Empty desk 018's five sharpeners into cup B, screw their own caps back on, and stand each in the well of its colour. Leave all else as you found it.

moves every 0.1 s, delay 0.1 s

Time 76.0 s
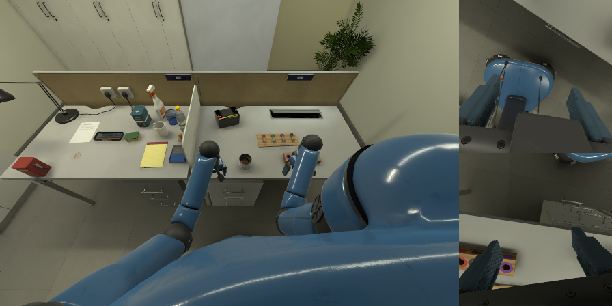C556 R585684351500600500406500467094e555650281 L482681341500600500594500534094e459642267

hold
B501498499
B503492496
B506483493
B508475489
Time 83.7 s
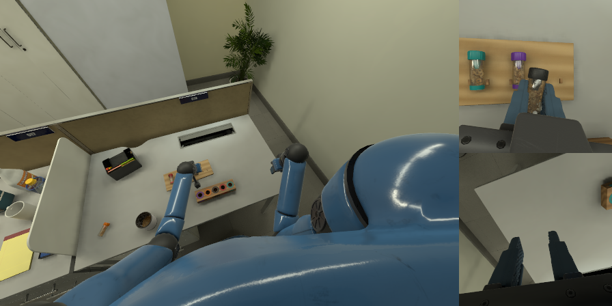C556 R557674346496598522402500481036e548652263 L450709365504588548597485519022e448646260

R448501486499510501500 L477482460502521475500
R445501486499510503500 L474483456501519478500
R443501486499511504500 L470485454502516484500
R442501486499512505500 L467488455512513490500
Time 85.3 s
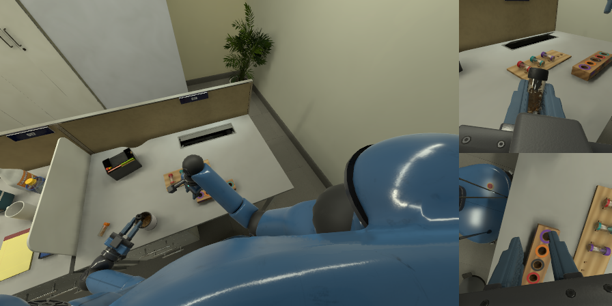C556 R455677316481597488429495571036e530649279 L394696292539512591589518459022e442652230

R444501482479520491500 L498501498501500500500
R443502482481521491500
R442503482484523493500
R441503482485527497500
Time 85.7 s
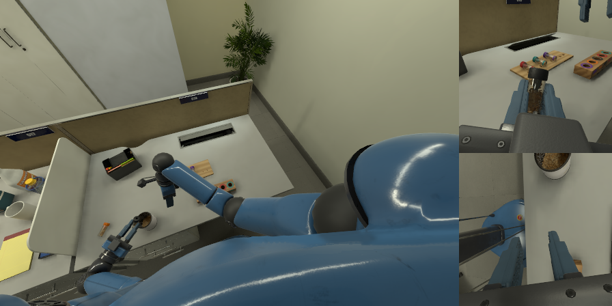C556 R430679307486593466456525586036e509639288 L393696291539510592589520460022e439651229

R441504482486530499500 L500499499
R443507483486532500500
R450509484486531501500
R467508490490524501500
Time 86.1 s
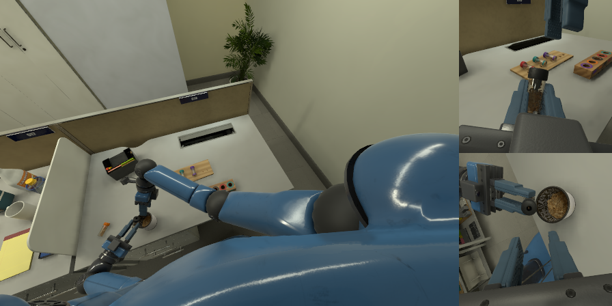C556 R405682299471585456498546589036e495630291 L393696291539510592589520460022e440651229

R483506496494515500500
R493503499497508501500
hold
hold
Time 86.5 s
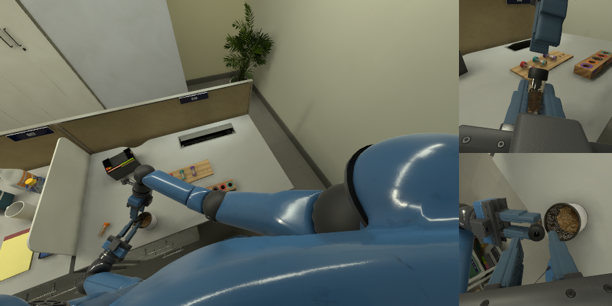C556 R398684296462581455515553583036e492628290 L393696291539510592589520460022e440651229

hold
hold
hold
R498505498499501499500
R496511494499503498500
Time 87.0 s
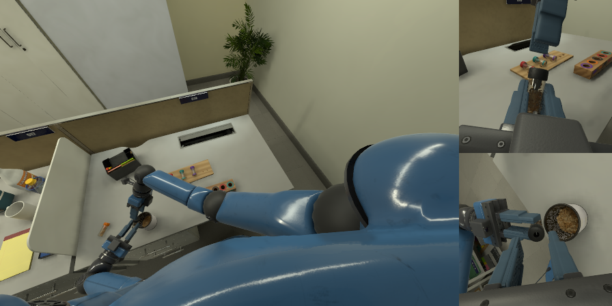C556 R398685296462581455515553583036e493628290 L393696291539510592589520460022e440651229

R494514492499503498500
R494514493499502499500
R495512494
R496509495500500500492
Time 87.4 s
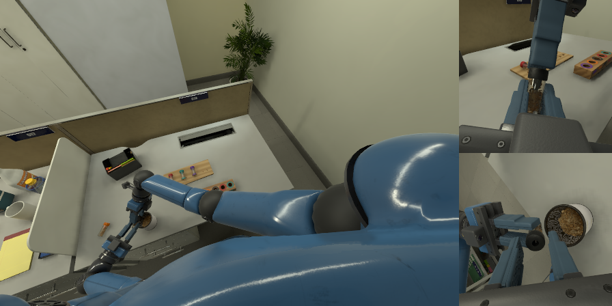C556 R395691293462581455519554582036e490626289 L393696291539510592589520460022e440651229

R498504497
R500501499
hold
hold
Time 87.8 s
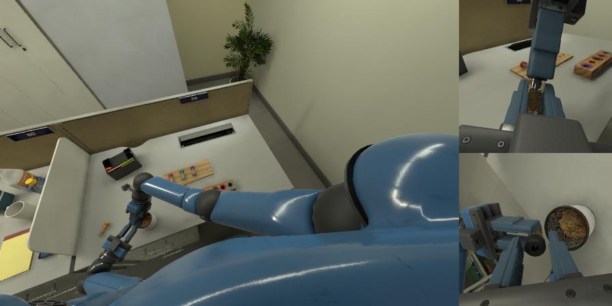C556 R394693292462581455519554582029e488624289 L393696291539510592589520460022e440651229

R500500500500500500492
hold
hold
hold
R500500500500500500492
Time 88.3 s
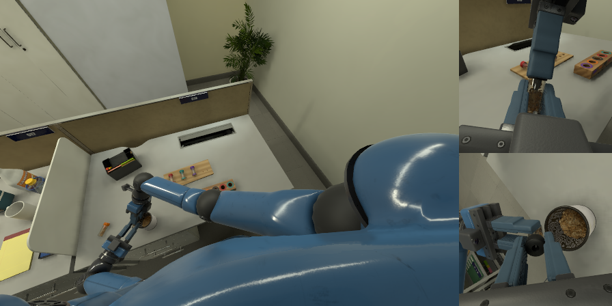C556 R394693292462581455519554582026e488624289 L393696291539510592589520460022e440651229

hold
hold
R500499500505490505500
R501499501510478512500
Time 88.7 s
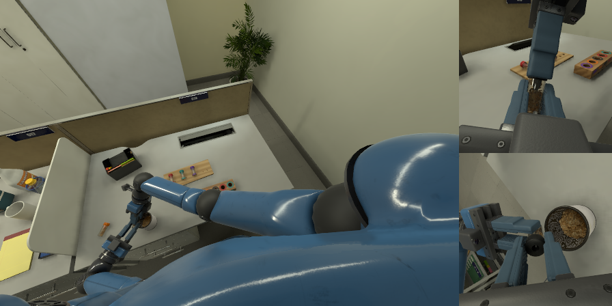C556 R394693292462581455517554583025e488624289 L393696291539510592590520460022e440651229

R501499500516465519500
R501499500520456524500
R501499500522453526500
R500499501522453526500
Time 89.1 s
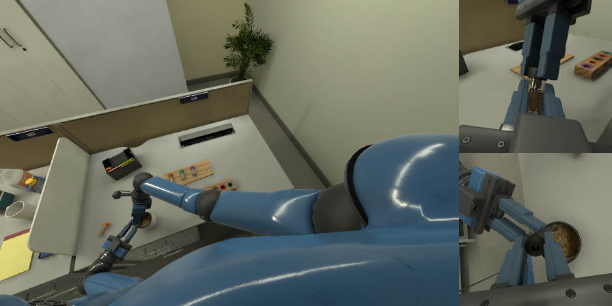C556 R394692292462581456447520582025e488625289 L393696291539510592590520460022e440651229

R500499501521454525500
R501499501521454525500
R501499501522453525500
R501499501522453525500
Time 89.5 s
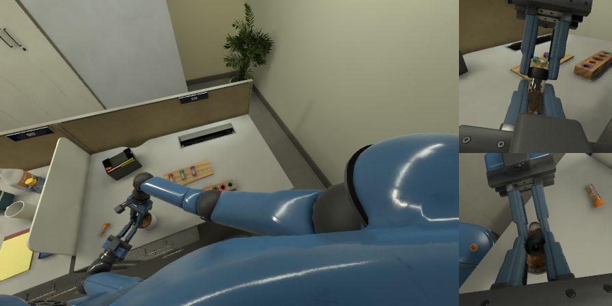C556 R394692292462581456409476535025e488625289 L393696291538510592590519460022e440651229

R501499500522453525500
R501499500522453525500
R501499501522453525500
R500499501521453525500 L500500499500500501500
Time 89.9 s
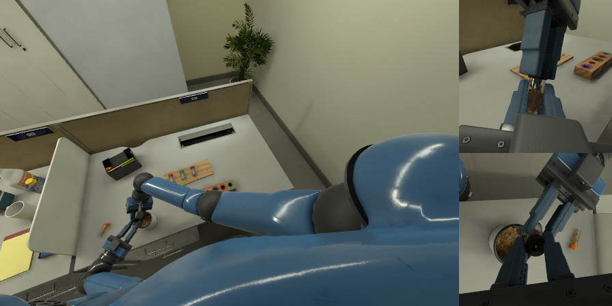C556 R394692292462581456429443458025e489625289 L393696291539510592590519460022e440651229

R500499501522454525500
R501499501522454525500
R501499501522453525500
R500499501522453525500
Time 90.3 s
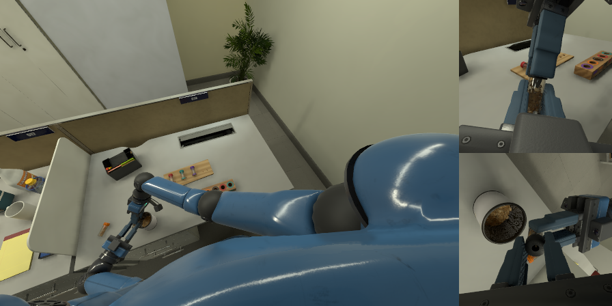C556 R394692292461581455501452412025e489625289 L393696291538510592590520461022e440651229

R500499501522454525500
R500499501522454525500
R501499501523454526500
R501499501523454526500
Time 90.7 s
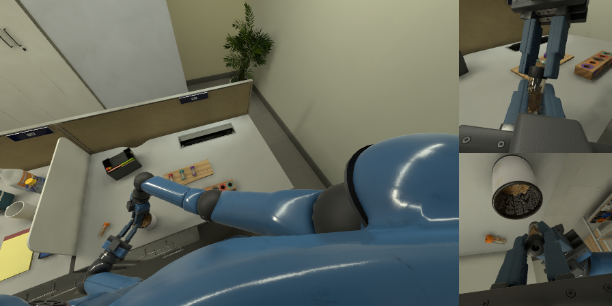C556 R394692292462581455572495431025e489625289 L393696291538510592590520461022e440651229

R500499501522453525500
R500499501522454525500
R500499501522454526500
R500499500521455525500
